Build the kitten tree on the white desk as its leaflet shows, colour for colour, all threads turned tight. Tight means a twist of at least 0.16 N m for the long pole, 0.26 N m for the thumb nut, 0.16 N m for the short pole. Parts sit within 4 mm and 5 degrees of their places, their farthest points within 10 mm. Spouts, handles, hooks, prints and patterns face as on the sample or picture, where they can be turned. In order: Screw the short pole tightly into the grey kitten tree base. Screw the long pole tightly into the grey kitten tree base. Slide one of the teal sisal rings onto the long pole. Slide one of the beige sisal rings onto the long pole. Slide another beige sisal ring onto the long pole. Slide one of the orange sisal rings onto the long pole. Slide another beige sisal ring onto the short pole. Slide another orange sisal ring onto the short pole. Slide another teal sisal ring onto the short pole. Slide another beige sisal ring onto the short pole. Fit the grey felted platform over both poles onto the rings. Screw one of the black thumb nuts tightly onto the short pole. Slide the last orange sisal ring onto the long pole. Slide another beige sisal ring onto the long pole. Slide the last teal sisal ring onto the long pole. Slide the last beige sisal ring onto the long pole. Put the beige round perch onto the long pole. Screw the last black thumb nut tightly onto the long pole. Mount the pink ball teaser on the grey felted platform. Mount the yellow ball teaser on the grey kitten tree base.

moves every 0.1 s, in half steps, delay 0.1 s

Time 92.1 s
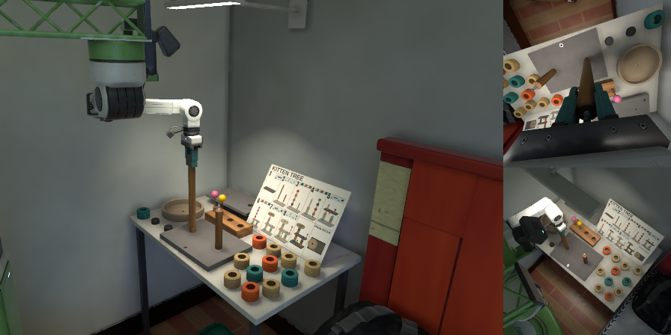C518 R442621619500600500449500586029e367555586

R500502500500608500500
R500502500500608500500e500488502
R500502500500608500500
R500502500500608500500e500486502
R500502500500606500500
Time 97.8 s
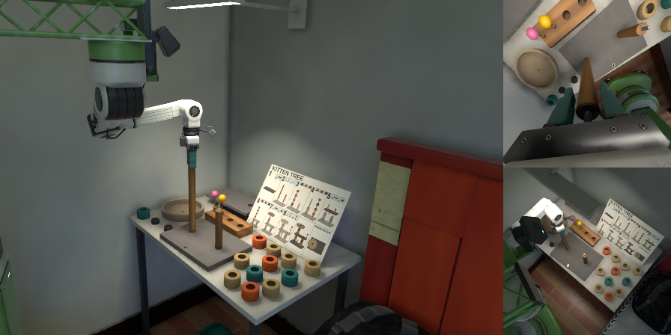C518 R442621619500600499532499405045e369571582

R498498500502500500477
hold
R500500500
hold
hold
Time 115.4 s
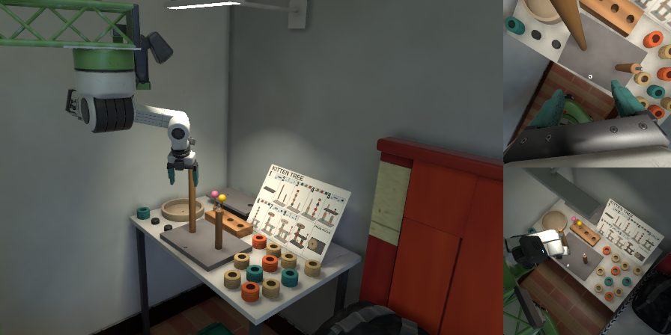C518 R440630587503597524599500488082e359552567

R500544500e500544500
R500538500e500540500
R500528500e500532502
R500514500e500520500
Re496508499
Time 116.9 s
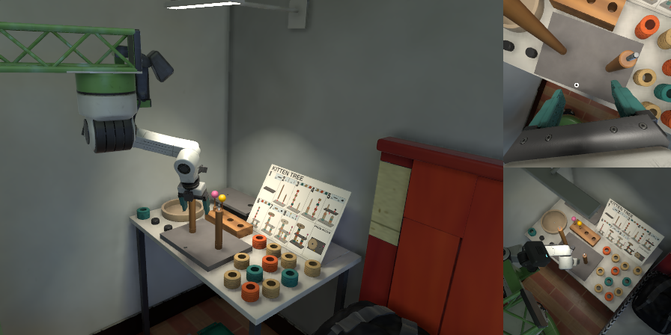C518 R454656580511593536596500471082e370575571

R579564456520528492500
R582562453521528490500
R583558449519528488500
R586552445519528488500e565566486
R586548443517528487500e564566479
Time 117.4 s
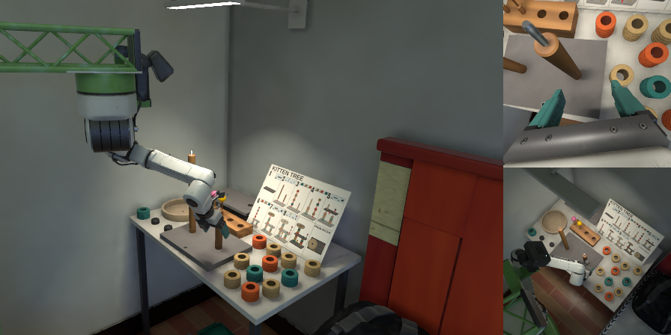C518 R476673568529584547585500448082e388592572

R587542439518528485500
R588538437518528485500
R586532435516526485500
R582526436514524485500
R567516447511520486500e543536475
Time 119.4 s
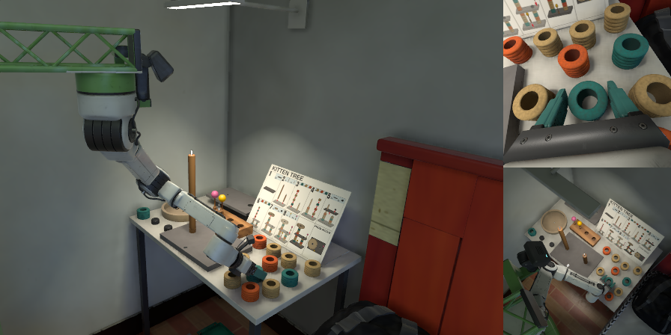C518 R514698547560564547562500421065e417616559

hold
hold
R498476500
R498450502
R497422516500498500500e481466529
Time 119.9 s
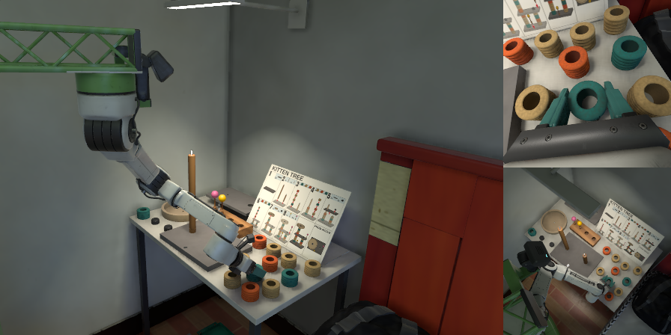C518 R513695547560564547562500421059e417615559

R491410531500492500500
R484406552500488500500
R477412565500484500500
R471416574500482500500
R469416573500480500500
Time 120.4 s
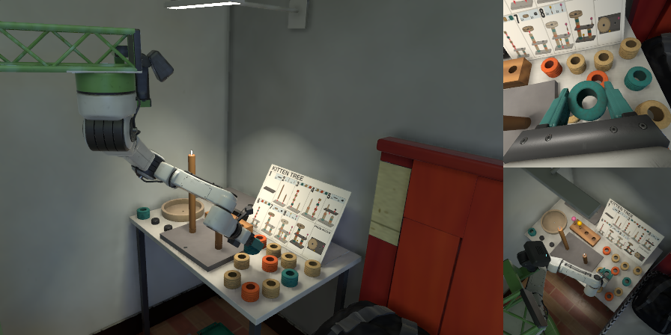C518 R509672558555565552569500427059e411604568

R468416571500480500500e460458522
R464416568502480500500e459458520
R461416565502480498500
R459416565500480500500
R458416562500480500500
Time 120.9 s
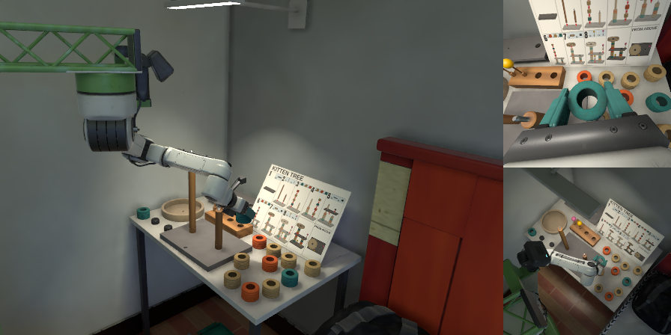C518 R500650576545564562581500441059e401591574

R454414561500482500500
R452414559500482500500
R448416558500480500500
R449416554500480500500
R445416553502480500500
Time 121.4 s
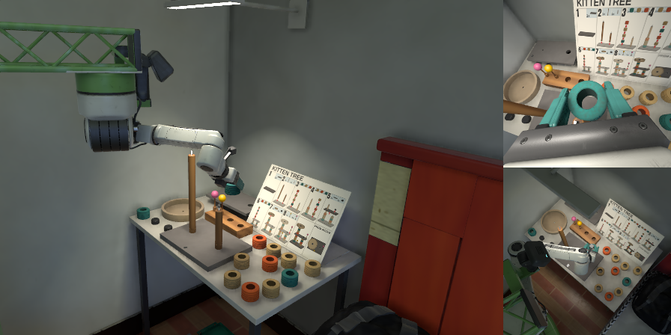C518 R487628592534565568590500456059e390577577

R443416555502480500500e456456496
R441418554500480500500e452456494
R439422554500480500500
R435424553500480500500
R429430554500480500500
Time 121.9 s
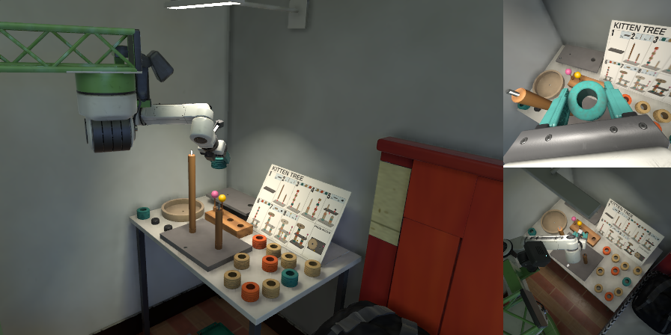C518 R471607606521564573596500472059e378564576

R422436554500480500500
R415448553502480500500
R409462550502480500500
R417492541500482500500
R431518532500486500500
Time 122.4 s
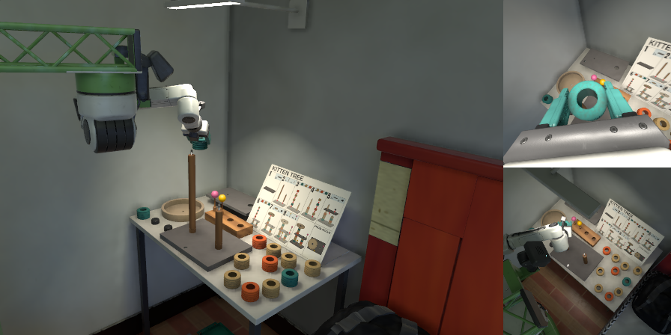C518 R448594621507564576600500492059e361555569

R459536518
R482536506
R498524500
hold
hold
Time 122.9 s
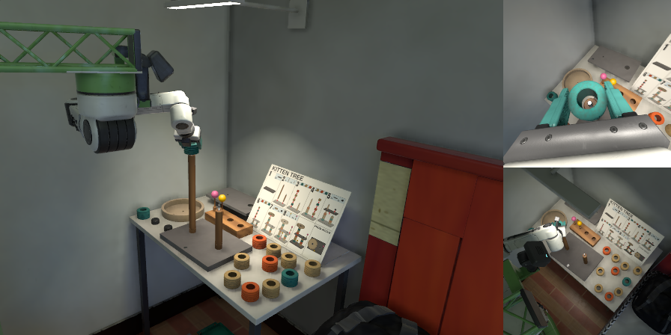C518 R442601623504564577600500495059e358559566

hold
R498508500
R498520498
R498534498
R500548498
R500574500
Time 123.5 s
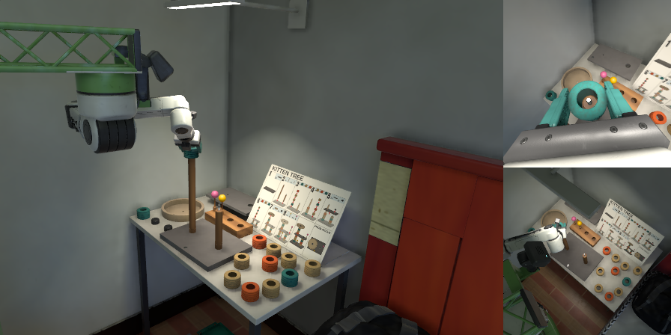C518 R442607623504564576600500494059e357563566

R500594500
R500608500
R500612500
R498614500
R498612500
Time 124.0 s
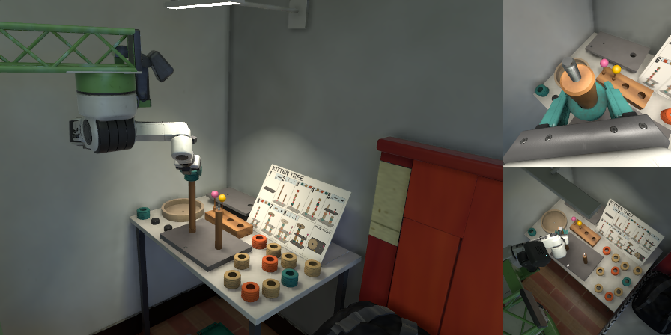C518 R442632623504564577600500494059e359575565

R500612498
R500612500
R500612500
R498612500e521564480
R498612500e523564479
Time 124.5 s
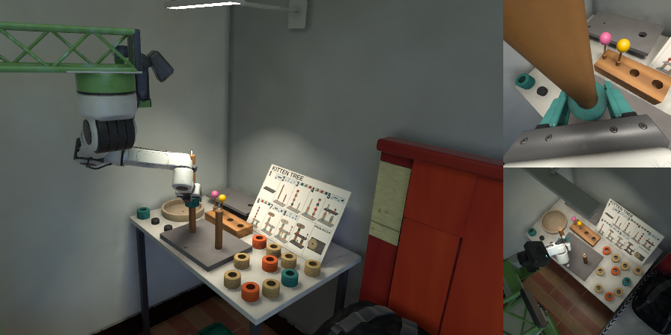C518 R442662623504564577600500495059e363592561

R500610498e527560479
R500600498
R498586498
R498558500
R500536500
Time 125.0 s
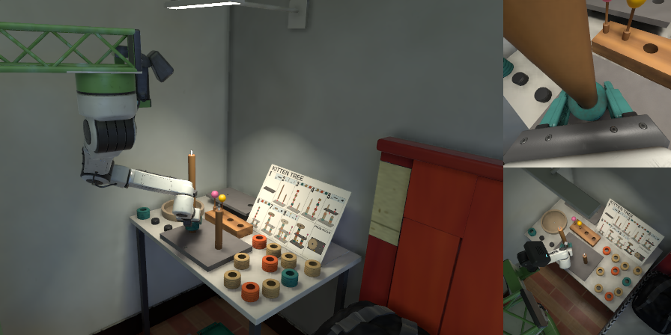C518 R442688623504564577600500494059e370606556

R500514500
hold
hold
R498500500500498500523
hold
hold
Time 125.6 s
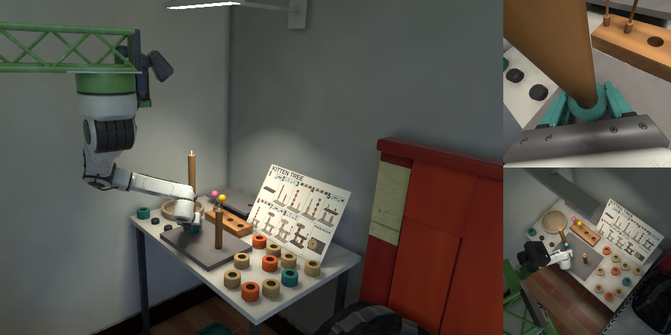C518 R442691623504564577600500495059e372609556

hold
hold
hold
hold
hold
R501492478
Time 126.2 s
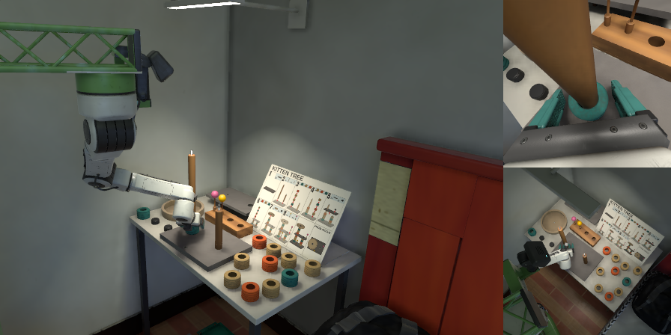C518 R442692623504564577600500495082e372609555

R500484453
R500474426500502500500
R504468409500504500500e463502473
R514462401500510500500e468502477
R528462400500514500500e479500485
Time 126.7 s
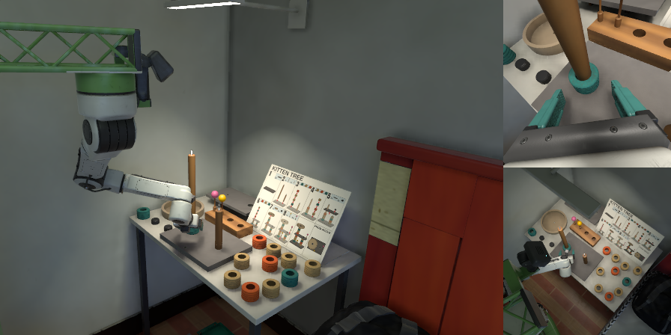C518 R443685603507564576600500492082e364609550

R538462404500516500500e493502494
R547464406500518500500e504506499
R556466412500520500500e518510504
R568470417500520500500e533516507
R583478428500522500500e551522511
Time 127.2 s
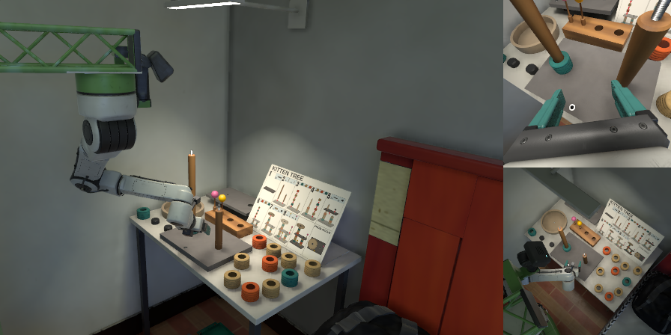C518 R457675579519564574597500475082e367611550

R595486441500522500500e564528514
R603496461500522500500e575528515
R609504479500522500500e581526514
R612512496500520500500e583522512
R612518504500518500500e584520510
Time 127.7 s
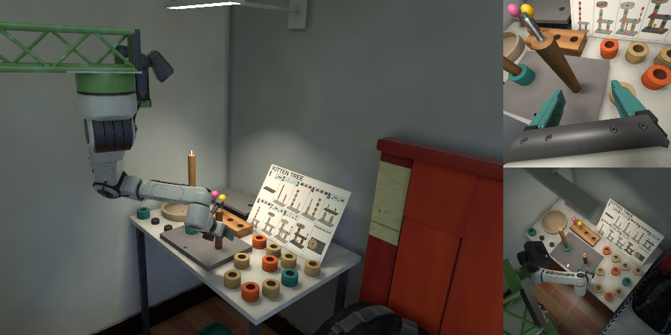C518 R481674570532564570591500458082e382616554

R611520508500518500500e584514508
R611520506500518500500e583510506
R612520504500518498500e585508503
R611522500500518498500e586504501
R610522496500518498500e589500497
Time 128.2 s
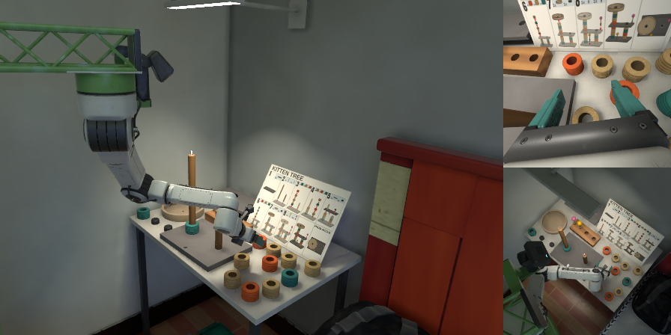C518 R513681572543564563582501443082e409620555

R610520492498518500500e591496496
R607520487498518500500
R602520486500516498500
R581516485500514498500
R557510490500510500500
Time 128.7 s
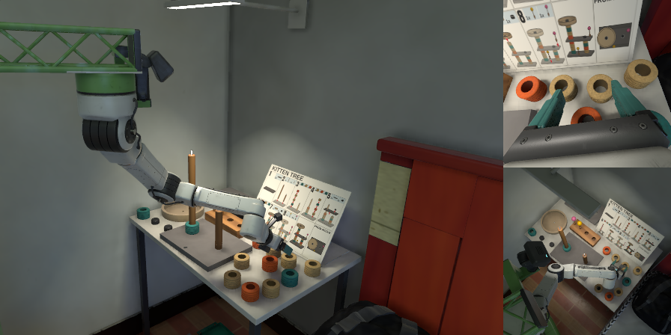C518 R538686569551564557574500433082e428619553

R529502498
R510500500
R500498502500500498500
hold
hold
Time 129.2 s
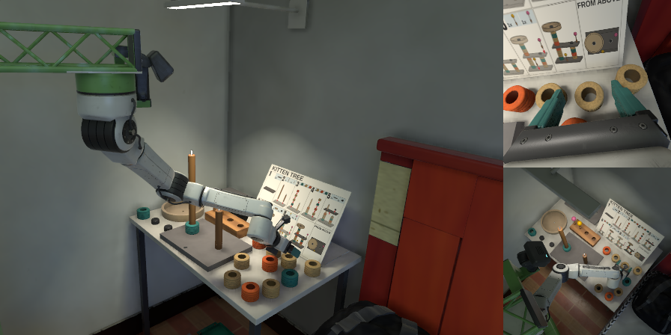C518 R543687568553564555572500431082e436618552

R503514505
R508528510
R512538513
R512538511500500500470
R512536511
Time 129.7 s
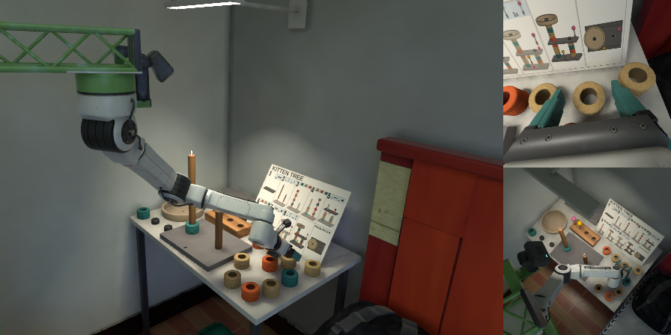C518 R546694570553564555572500431082e439619549

R510530508
R505516505
hold
hold
hold
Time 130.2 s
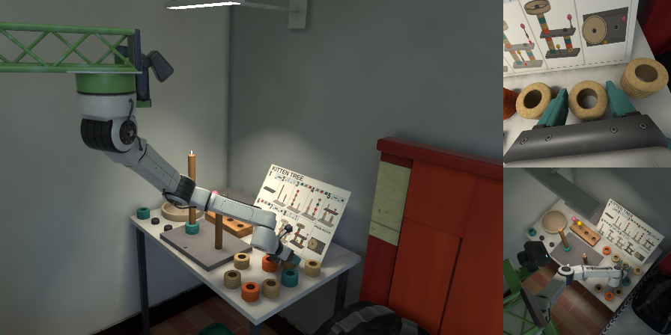C518 R547698571553564555572500431061e442619547

R500500500
hold
R500500500500500500493
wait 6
R500474500
R498448502
R482422508
R464410515500498500500
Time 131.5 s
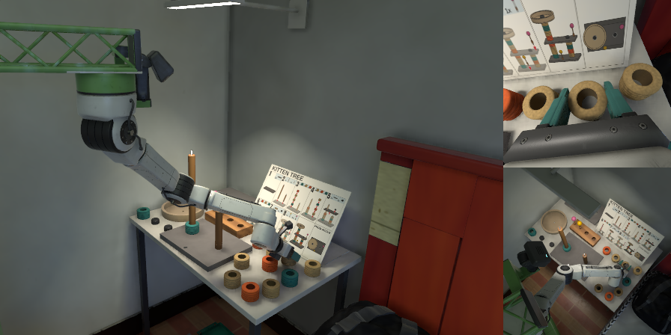C518 R547693572553564555572500431059e440618550

R443408526500494500500
R427418533500492500500
R420422538500492500500
R420422538500492500500
R421422540500490500500
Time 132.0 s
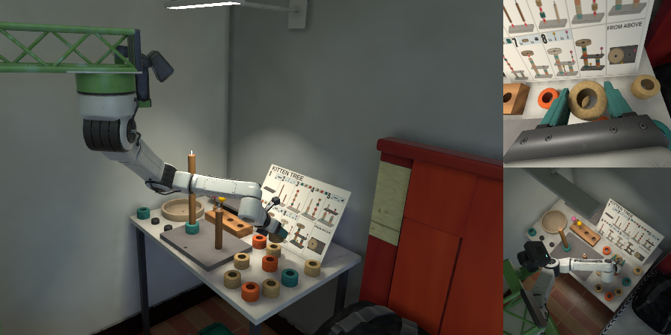C518 R532671578551564557575500434059e422612561

R423422542500490500500
R423420542500492500500e427466523
R425420543500492500500e428464519
R426418545500492500500e433460518
R428418548500492500500
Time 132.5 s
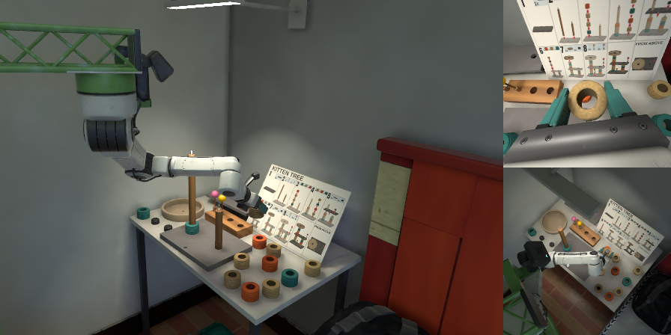C518 R511650588547564561580500440059e402604568

R430418546500492500500
R432416546500490500500
R434416549500492500500
R434416549500492500500
R434418549500492500500
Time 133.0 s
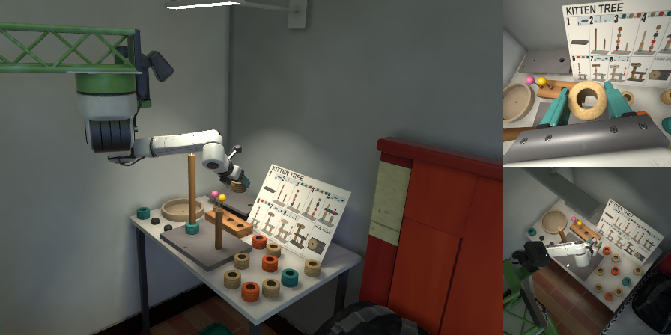C518 R491626602542564564584500446059e382587572

R432418548500492500500e446452496
R428420548500492500500
R424424547500490500500
R421428544500490500500
R413434540500492500500
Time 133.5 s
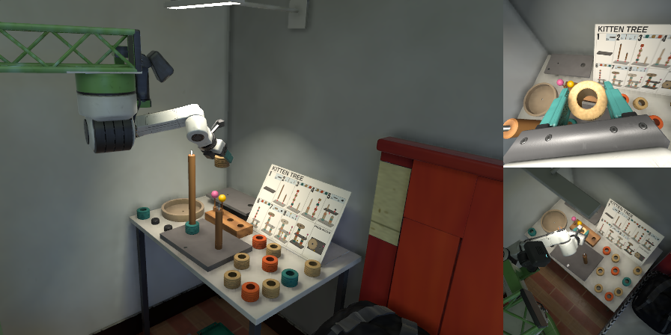C518 R474608613537564567588499452059e370577570

R406442536500492500500
R403454532500492500500
R409478523500492500500
R419504515502494500500
R451526508
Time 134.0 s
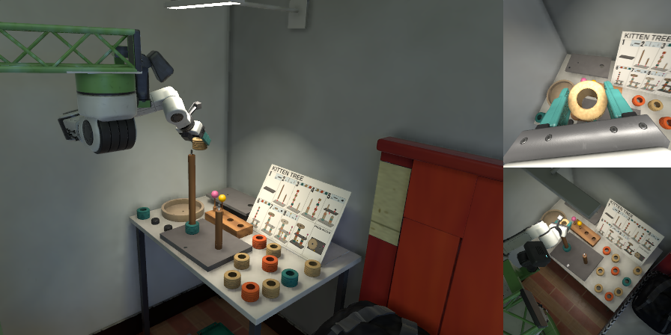C518 R450595621532564569591499459059e352569561

R479534503500498500500
R496526499
hold
hold
hold
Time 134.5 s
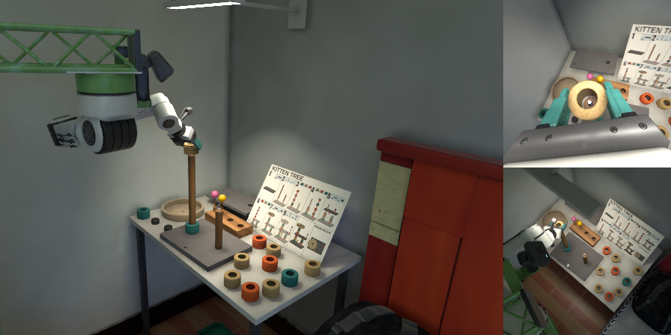C518 R444601622531564570592500460059e347573556

R502508500
R502520500
R500534500
R500548500
R500576500
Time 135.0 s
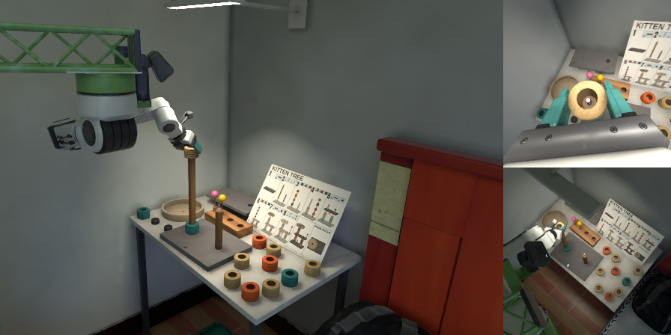C518 R444607622531564570592500460059e347577555

R500598500e505564479
R500610500e506570473
R500614500e508568471
R500614498e510564472
R500614498e512560474
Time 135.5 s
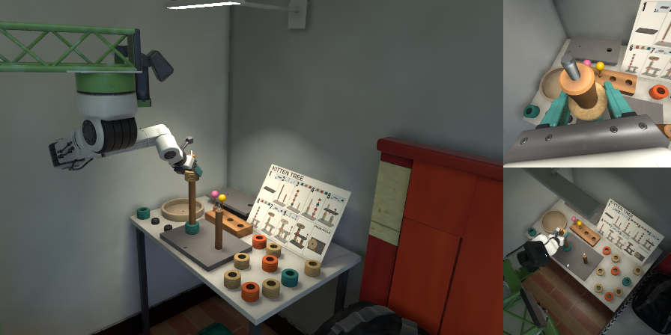C518 R444636623531564570592500460059e349594548

R498614500e516558475
R498614500500500500504e518556473
R500612500e522554474
R500610500e526550477
R500602500e525544481
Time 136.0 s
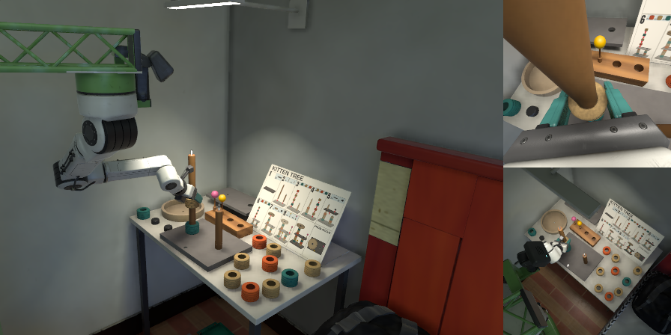C518 R444663623531564570592500460059e353606543

R500588498e524536485
R500562498e519524490
R500536500e511514494
R498516500e504506499
Re500502500
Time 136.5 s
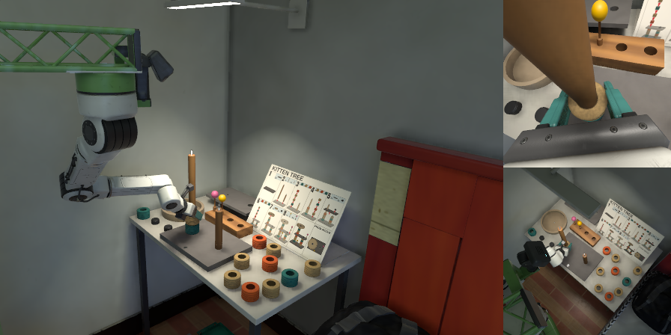C518 R444681622531564570592500460059e359615539

hold
hold
R500500500500500502523
hold
hold
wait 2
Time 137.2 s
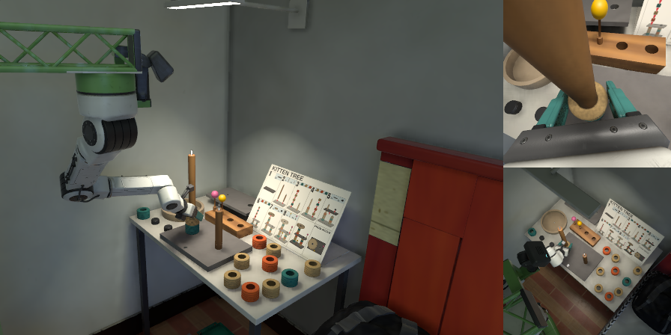C518 R444681622530564570592500460070e359615539

hold
hold
hold
R492492482
R482484459
R478478432500502500500e456500449
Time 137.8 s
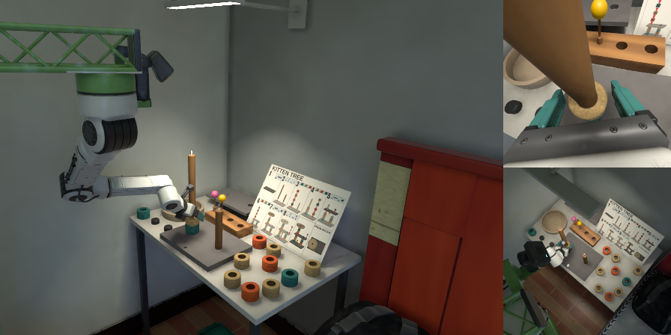C518 R443680620530564570592500460082e356615536

R482478414500506500500e451498442
R511484404500516500500e463496455
R540492404500526500500e478492479
R562492407500532500500e490490498
R567488410498532500500e498490510
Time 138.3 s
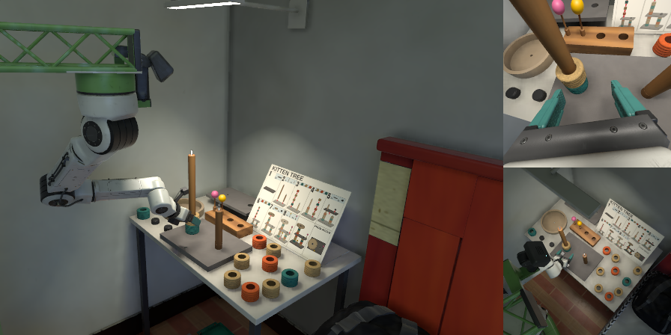C518 R444676600538564567587501450082e348614527

R572482414498532500500e506492520
R574480416500532500500e510494527
R575480418500532500500e519494535
R578482423500534500500e527494543
R580494434500536500500e538496551
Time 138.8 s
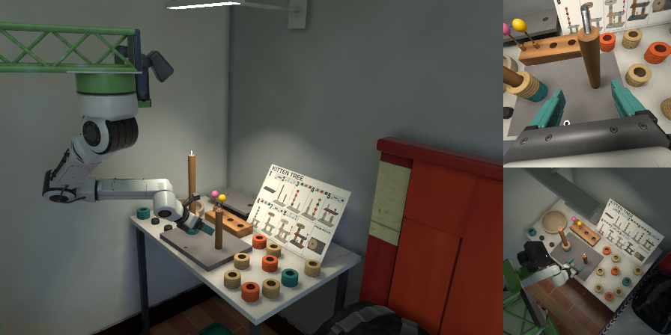C518 R463672577555564553569500428082e350613532

R582508444498536500500e550496560
R583524459498536500500e563492569
R584538473500538500500e574486574
R580552489500536500500e586480576
R574558500500534498500
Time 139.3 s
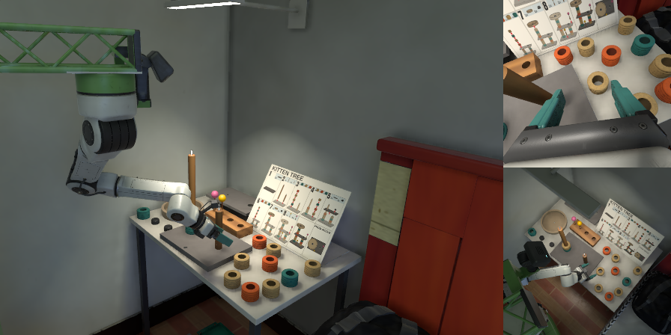C518 R484675564569565532542500409082e364611549

R556552506500526498500
R535538508500516500500
R515518505500508500500
hold
hold
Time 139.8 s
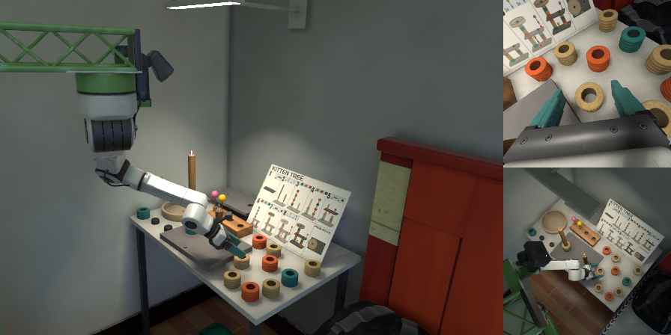C518 R497687565575564518523500403082e382606562

hold
R506514501
R512530503
R516538503
R516540503500500500471
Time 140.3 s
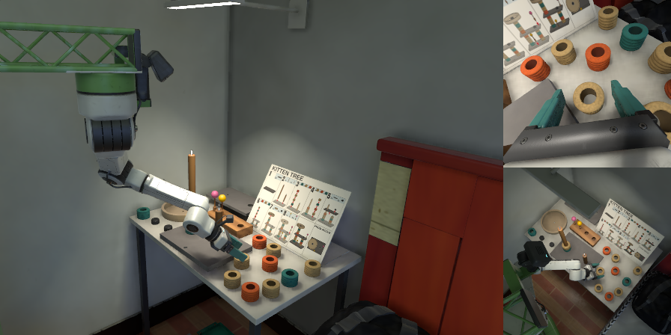C518 R499692565575564517523500403082e385609561

R514536503
R512530503
R507516504
R502506500
hold
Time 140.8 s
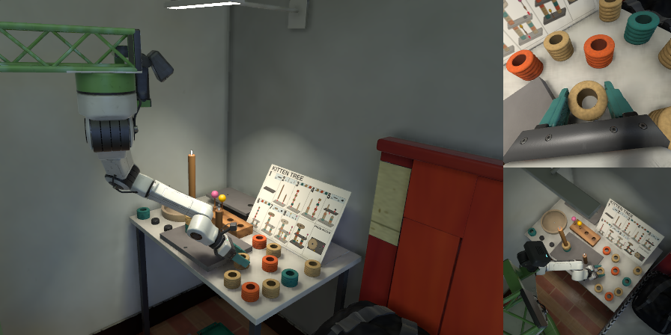C518 R502698566575564517522500403059e390611560

hold
hold
R500478500500500500493e491492504
R500452500e483480513
R498422508500496500500e474468517
R497404516500492500500e468464515
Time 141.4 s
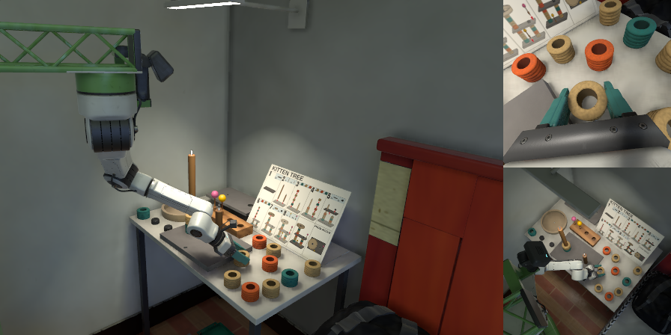C518 R502694566575564517523500403059e388610561

R492396527500484500500e461470508
R488396536500478500500e463480500
R485398542500474500500e464484496
R480400545500474500500e470482497
R477402546500474500500e471480500
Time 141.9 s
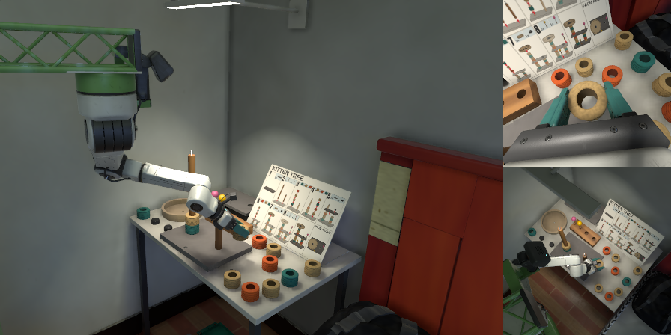C518 R499667573571564529537500407059e379603563

R473402549500474500500e475478503
R468406550500474500500
R464408549500474500500
R460410551500474500500
R456412552500474498500e476466505
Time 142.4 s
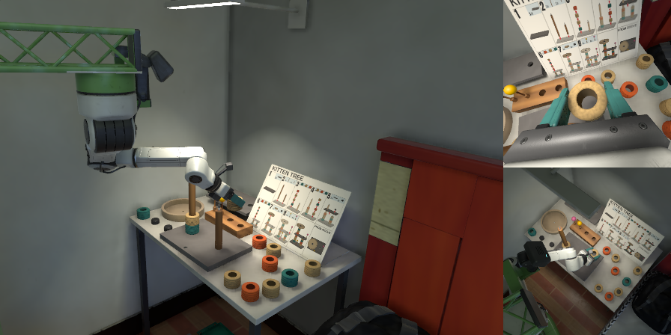C518 R491642586562565544558500419059e372595564

R451414553500474498500e477470501
R447416556502474500500
R445418555502474500500
R443420555500474500500
R441422554500474500500
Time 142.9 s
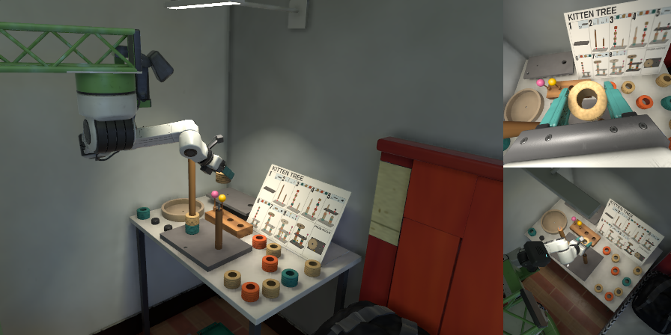C518 R478620600550564558576500435059e365585565

R439424554500474500500
R435428555500474500500
R429430554500472500500e473460494
R423436551500472500500e472466490
R418448547500474500500
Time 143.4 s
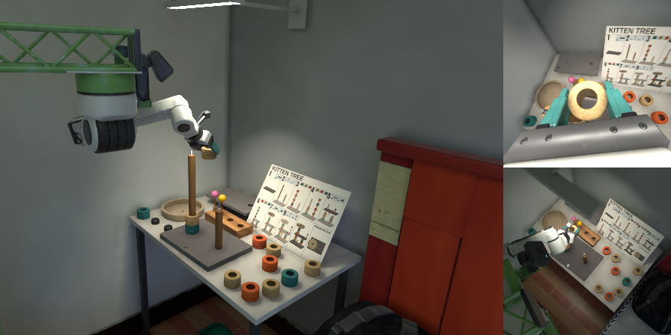C518 R459599616533564569590499457059e357571564

R420482536502478500500
R433514524502482500500
R461534512
R485534505500496500500
R498522500
